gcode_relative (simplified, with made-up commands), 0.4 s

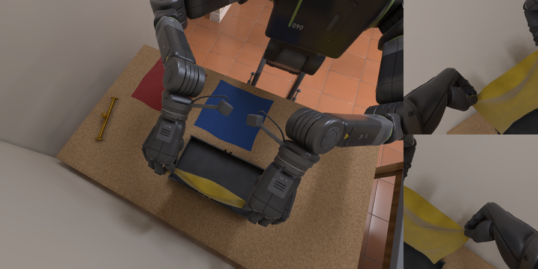R 693 -187 291, 35 3 -94, 93 9 35, 0, tips 15 36 126, 22 48 125, 4 49 126, -12 47 122, -28 49 109. L 692 22 289, 36 -3 -93, -93 8 -36, 0, tips 15 -33 125, 20 -47 125, 4 -47 125, -12 -47 122, -28 -49 110. Base. Camera 730 -65 759, -31 -19 -93, -45 89 -3

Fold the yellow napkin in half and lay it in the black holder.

T1 G91 G1 X-11.6 Y-0.4 Z-10.9 A-0.2 B0.7 C0.0 S0.0
T2 G91 G1 X-11.0 Y0.4 Z-11.7 A0.1 B1.2 C0.0 S0.2
